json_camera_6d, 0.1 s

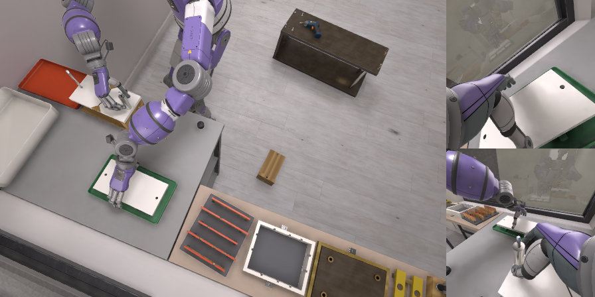R -381 -185 912, 50 42 76, -23 91 -35, 34, tips 15 23 124, 21 71 125, 4 72 125, -12 72 121. L -366 136 901, -3 35 94, 40 -85 33, 96, tips 15 34 108, 21 -128 109, 4 -129 110, -12 -129 106. Base. Camera 1721, 3 -35 -94
{"right": {"position": [-0.381, -0.185, 0.912], "rotation": [0.837, 0.005, -0.548, -0.234, 0.907, -0.350], "gripper": 0.034, "thumb": [0.015, 0.023, 0.124], "index": [0.021, 0.071, 0.125], "middle": [0.004, 0.072, 0.125], "ring": [-0.012, 0.072, 0.121]}, "left": {"position": [-0.366, 0.136, 0.901], "rotation": [-0.916, -0.383, 0.117, 0.399, -0.854, 0.335], "gripper": 0.096, "thumb": [0.015, 0.034, 0.108], "index": [0.021, -0.128, 0.109], "middle": [0.004, -0.129, 0.110], "ring": [-0.012, -0.129, 0.106]}, "base": [0.000, 0.000, 0.000]}

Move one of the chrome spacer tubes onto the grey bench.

{"right": {"position": [-0.380, -0.184, 0.914], "rotation": [0.837, 0.005, -0.547, -0.235, 0.907, -0.351], "gripper": 0.015, "thumb": [0.015, 0.033, 0.124], "index": [0.021, 0.060, 0.125], "middle": [0.004, 0.060, 0.125], "ring": [-0.012, 0.060, 0.121]}, "left": {"position": [-0.366, 0.136, 0.901], "rotation": [-0.916, -0.383, 0.116, 0.399, -0.854, 0.334], "gripper": 0.096, "thumb": [0.015, 0.034, 0.108], "index": [0.021, -0.128, 0.109], "middle": [0.004, -0.129, 0.110], "ring": [-0.012, -0.129, 0.106]}, "base": [0.000, 0.000, 0.000]}
